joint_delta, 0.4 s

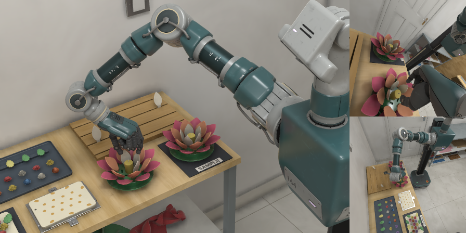R joints -40 122 -2 80 -38 93 13, 345 -479 99, -4 7 -100, -87 50 7, 23, tips 14 21 124, 15 73 125, 6 44 74, -10 41 65, -21 39 60. Torso joints 663. Base. Camera 659 681 1035, -30 -76 -57, -91 40 -5

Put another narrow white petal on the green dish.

R559411434377663461738501t500500500i500500500m500500500l500500500 B500500500
